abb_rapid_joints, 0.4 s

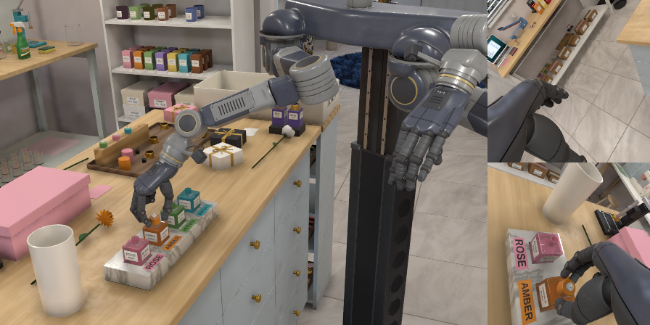R joints -56 91 111 96 -60 -39 -46, 552 -155 101, 1 0 -100, 98 -20 1, 28, tips 14 25 124, 24 69 126, 6 68 125, -10 40 65, -21 39 57. L joints 92 80 -42 112 88 -103 14, 356 401 348, 0 0 -100, -100 0 0, 96, tips 15 12 123, 21 -106 124, 4 -106 125, -13 -107 122, -28 -104 102. Torso joints 680. Base. Camera 1103 858 737, -58 -71 -40, -77 64 -3
T_ROB_R: MoveAbsJ [-55.8,90.9,110.5,96.2,-60.4,-39.1,-46.2], vmax, fine, tool0;
T_ROB_R: g_MoveTo 28.1;
T_ROB_R: Set_thumb [14.4,25.3,124.4];
T_ROB_R: Set_index [23.7,68.7,125.8];
T_ROB_R: Set_middle [6.2,68.0,125.4];
T_ROB_R: Set_ring [-9.8,40.3,64.5];
T_ROB_R: Set_little [-21.5,39.2,57.1];
T_ROB_L: MoveAbsJ [91.8,80.3,-41.5,111.8,88.0,-102.8,13.7], vmax, fine, tool0;
T_ROB_L: g_MoveTo 96.0;
T_ROB_L: Set_thumb [15.1,12.0,123.1];
T_ROB_L: Set_index [21.1,-105.7,124.2];
T_ROB_L: Set_middle [4.0,-106.2,125.3];
T_ROB_L: Set_ring [-12.5,-106.9,121.5];
T_ROB_L: Set_little [-28.1,-104.4,102.2];
Set_torso [679.8];
Set_base [0.0,0.0,0.0];

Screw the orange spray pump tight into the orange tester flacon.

T_ROB_R: MoveAbsJ [-42.4,82.9,104.0,90.9,-42.8,-73.8,-91.9], vmax, fine, tool0;
T_ROB_R: g_MoveTo 27.7;
T_ROB_R: Set_thumb [14.6,25.2,124.4];
T_ROB_R: Set_index [23.7,67.9,125.9];
T_ROB_R: Set_middle [6.2,68.5,125.2];
T_ROB_R: Set_ring [-9.8,40.2,64.9];
T_ROB_R: Set_little [-21.3,39.0,59.7];
T_ROB_L: MoveAbsJ [92.2,79.1,-42.4,112.7,87.1,-102.3,13.4], vmax, fine, tool0;
Set_torso [688.3];
